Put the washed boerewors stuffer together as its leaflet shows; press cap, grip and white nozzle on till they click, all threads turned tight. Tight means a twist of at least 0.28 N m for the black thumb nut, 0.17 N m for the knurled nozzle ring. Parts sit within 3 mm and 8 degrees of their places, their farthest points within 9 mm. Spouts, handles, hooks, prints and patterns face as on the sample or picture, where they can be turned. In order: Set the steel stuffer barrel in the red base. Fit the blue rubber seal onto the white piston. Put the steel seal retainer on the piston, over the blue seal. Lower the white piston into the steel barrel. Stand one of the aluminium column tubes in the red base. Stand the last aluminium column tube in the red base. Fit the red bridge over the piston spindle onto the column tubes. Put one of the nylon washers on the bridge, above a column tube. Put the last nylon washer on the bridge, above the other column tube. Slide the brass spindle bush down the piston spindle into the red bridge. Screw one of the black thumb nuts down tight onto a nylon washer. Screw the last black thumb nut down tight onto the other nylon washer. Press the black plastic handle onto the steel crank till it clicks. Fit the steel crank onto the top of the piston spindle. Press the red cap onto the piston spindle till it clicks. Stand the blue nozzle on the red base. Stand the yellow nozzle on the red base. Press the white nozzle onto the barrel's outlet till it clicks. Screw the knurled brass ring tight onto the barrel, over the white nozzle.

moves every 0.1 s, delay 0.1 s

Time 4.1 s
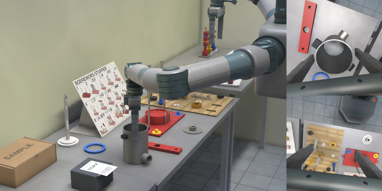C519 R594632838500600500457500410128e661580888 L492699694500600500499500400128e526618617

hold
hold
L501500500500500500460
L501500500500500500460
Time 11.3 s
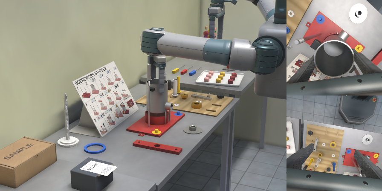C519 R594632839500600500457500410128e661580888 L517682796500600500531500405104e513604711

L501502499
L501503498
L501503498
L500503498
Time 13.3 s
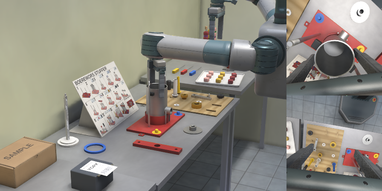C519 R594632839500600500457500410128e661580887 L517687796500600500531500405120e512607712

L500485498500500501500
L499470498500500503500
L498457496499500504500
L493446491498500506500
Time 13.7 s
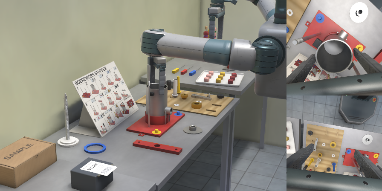C519 R594632839500600500457500410128e661580887 L517682796498600500531500405120e513605711

L489443484497500507460
L482451476497500508460
L475463468497499509460e499471479
L468481459497499510460e496480470
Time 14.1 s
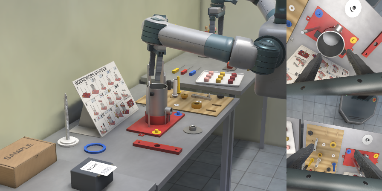C519 R594632839500600500457500410128e661580888 L512665791490599497531500405080e513593709

L463495451496499510460
L460509447496500509487
L459517446497500509500
L459522446497500509500
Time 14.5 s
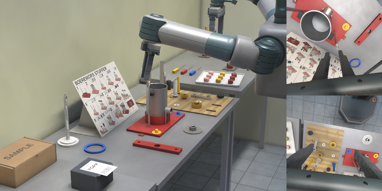C519 R594632839500600500457500410128e661580888 L500664775479598493531500405028e511588697

L459525446497499509500
L460525446497499508500
L460526447497499508500
L460526447497500508500e498511461
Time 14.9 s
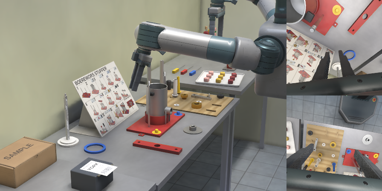C519 R594632839500600500457500410128e661580888 L486672758470595490532500405028e509592683

L460526447497500509500
L460525447497500509500
L460525446497500509500
L460525447497500508500
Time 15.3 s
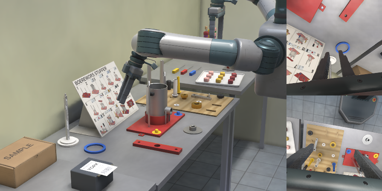C519 R594632839500600500457500410128e661580888 L473681741461591487532500405028e508596670

L460526447497499508500
L460527447497499508500
L461528448497499509500
L465534453497500509500
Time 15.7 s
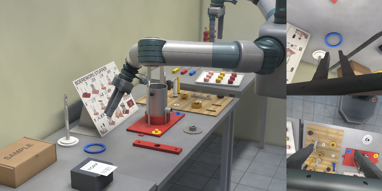C519 R594632839500600500457500410128e661580888 L459690724453587483533500406028e509602658

L470541460498500509500e502525485
L478547471498500508500e500526495
L486548481498500507500
L493540491498500505500
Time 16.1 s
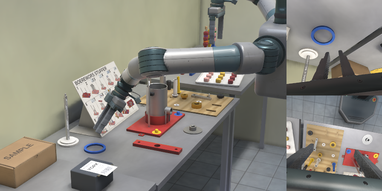C519 R594632838500600500457500410128e661580888 L449704711445582481533500406028e510610651

L498529496499500504500
L500515499
L501507499
L501502499
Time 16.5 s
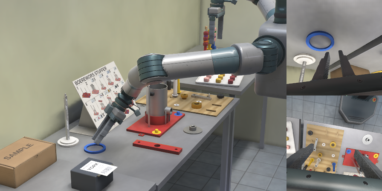C519 R594632839500600500457500410128e661580888 L448713710442579480533500406028e510616653

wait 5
L501499500
hold
hold
L500505500
L500513500
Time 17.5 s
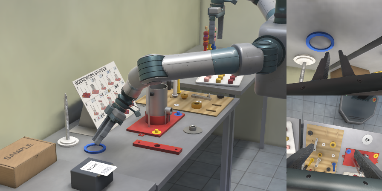C519 R594632839500600500457500410128e661580888 L448714710442579480533500406028e510617653

L500522500
L501527500
L501525500
L501518500500500500500
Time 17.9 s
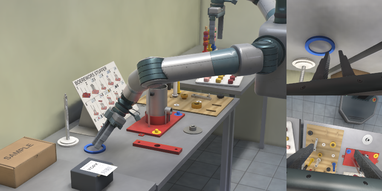C519 R594632839500600500457500410128e661580888 L448720710442579480533500406028e509621655

L501510500
hold
hold
hold
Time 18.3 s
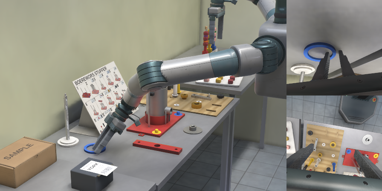C519 R594632839500600500457500410128e661580888 L448725710442579480533500406028e509624657

L501500499500500500472
hold
hold
hold
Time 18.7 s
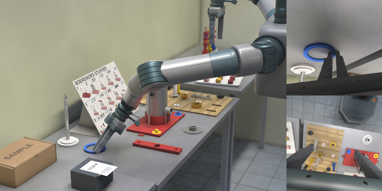C519 R594632839500600500457500410128e661580888 L448725710442579480533500406010e509624657

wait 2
L501493499
L501485499
L500470500
L500456500
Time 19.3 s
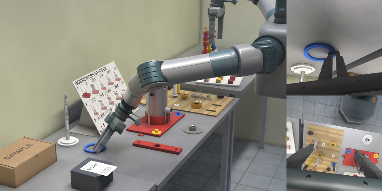C519 R594632839500600500457500410128e661580888 L448724710442579480533500406010e509623656

L499443501
Re498500500 L498435501e501463491
L495432502
L492431504
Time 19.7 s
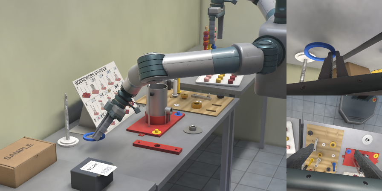C519 R594632838500600500457500410128e661580888 L447707710442579480533500406010e510614652

L488431506
L484432508500501500500
L479434510
L474437513
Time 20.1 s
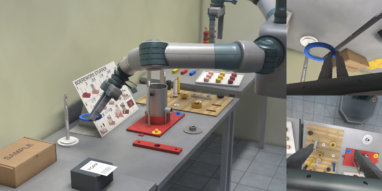C519 R594632839500600500457500410128e661580888 L443685712442579480533500406010e511602651

L469441516500502500500
L463445519500502501500e498477529
L458452521500502501500
L457459522500502501500
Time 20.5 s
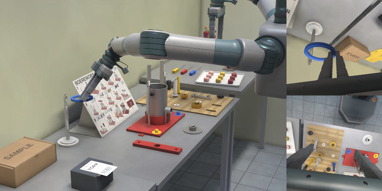C519 R594632839500600500457500410128e661580888 L433665717442579481531500405010e511593656

L461472520500502501500
L467485517500502501500
L476504511
L484517507
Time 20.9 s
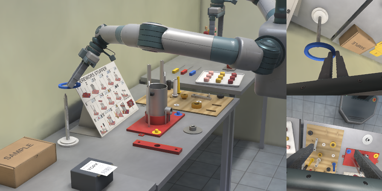C519 R594632839500600500457500410128e661580888 L420655724442579482529499404010e509590668

L491523503500501501500
L496521501
L499513500
hold
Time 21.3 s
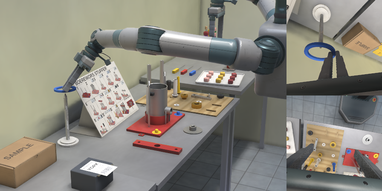C519 R594632839500600500457500410128e661580888 L415661726441579482528500404010e508595672

hold
hold
hold
L501506500
L502514500
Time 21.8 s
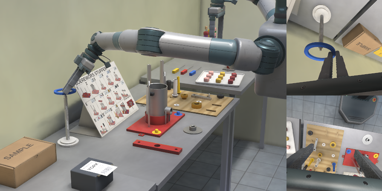C519 R594632839500600500457500410128e661580888 L415663726441579482528500404010e508596672

L502528499
L502540499
L502550499
L501554499
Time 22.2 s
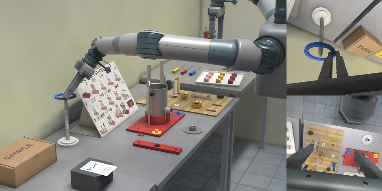C519 R594632839500600500457500410128e661580888 L415671726441579482528500404010e508600673

L501556499
L501556499
L502556499
L502556500
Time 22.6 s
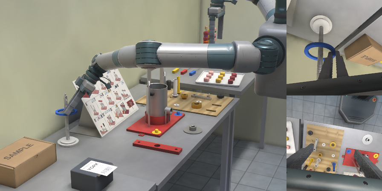C519 R594632839500600500457500410128e661580888 L415689726441579482528499404010e507610675

L502555499
L501551499
L501541499
L501529500
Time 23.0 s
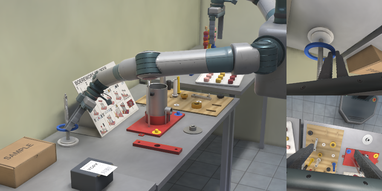C519 R594632839500600500457500410128e661580888 L416708726441579482528499404010e507621679

L501516499
hold
hold
L501499499501499500500
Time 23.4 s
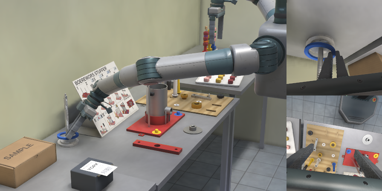C519 R594632839500600500457500410128e661580888 L416716726441579482528500404010e508626681

hold
hold
hold
L501499499
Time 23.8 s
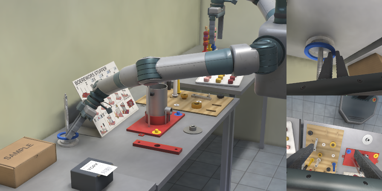C519 R594632839500600500457500410128e661580888 L416716726441579482529500404010e508626681

L501500499
L501502499
L501504499
L501505499
L501506500
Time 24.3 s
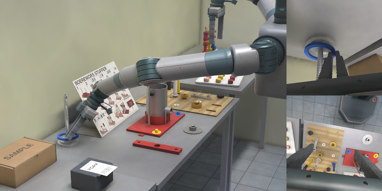C519 R594632839500600500457500410128e661580888 L415717726441579482529500404010e508626681

L501506500
L501506500
L501506499
L501505499
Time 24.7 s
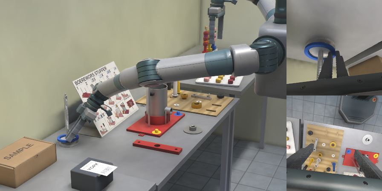C519 R594632839500600500457500410128e661580888 L415719726441579482529500404010e508628682

hold
hold
hold
L501499499500500500510
L501499499500500500505
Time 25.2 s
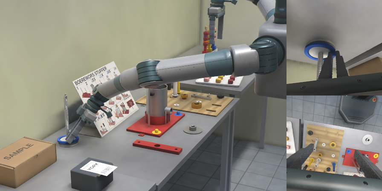C519 R594632839500600500457500410128e661580888 L415720726441579482529500404010e508629682

hold
hold
hold
L502499498
L502498497
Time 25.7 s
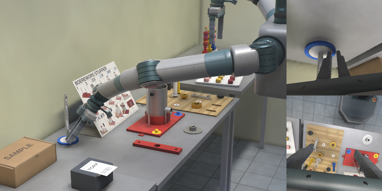C519 R594632839500600500457500410128e661580888 L415720726441579482529500404015e508629683

L502498496
hold
L501498497
hold
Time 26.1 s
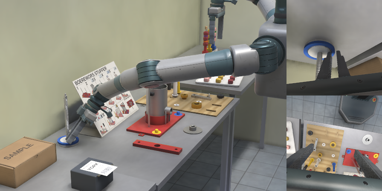C519 R594632839500600500457500410128e661580888 L416720726441579482529500404015e508629682

hold
hold
L502493500
L502484500
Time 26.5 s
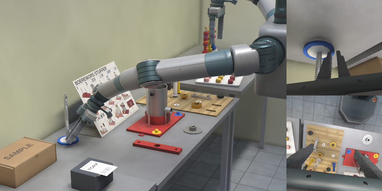C519 R594632839500600500457500410128e661580888 L416720725441579482529500404015e508629681

L502468500500501500500
L503454499e497469490
L506441499500502500500
L512434501
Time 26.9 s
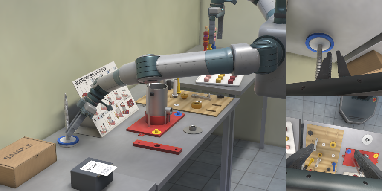C519 R594632839500600500457500410128e661580888 L416710726441579483528500404015e507623678

L523434502500502500500
L533438504500502500500
L546448506499502500500
L556459508499503500500
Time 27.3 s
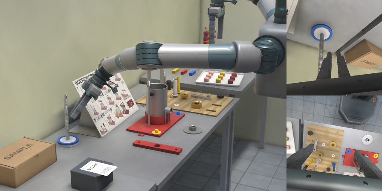C519 R594632839500600500457500410128e661580888 L424689727440579485526500403015e507608670

L564474509
L568486509500502499500
L571498510500502499500
L572504510500502499500
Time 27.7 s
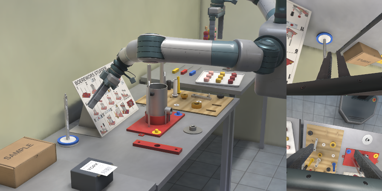C519 R594632839500600500457500410128e661580888 L444680730439578486523500403015e509599663

L572509512
L571511513500502500500e498502513
L571512515500502499500e497504519
L571513517500502499500e497504527
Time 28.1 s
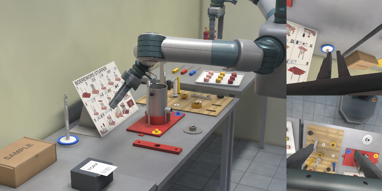C519 R594632839500600500457500410128e661580888 L467683734439578487520500402015e509599662

L571513519500502499500e496507531
L570513520
L569512520500502500500
L569513521500502500500
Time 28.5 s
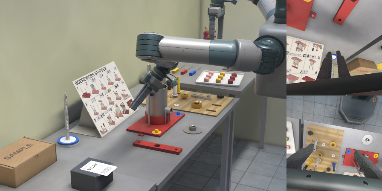C519 R594632839500600500457500410128e661580888 L490687740439579489518500402015e508600671

L569513521500503500500
L569512522499503499540e504514560
L568512523499502499540e509504569
L567512525500502499523e515502575
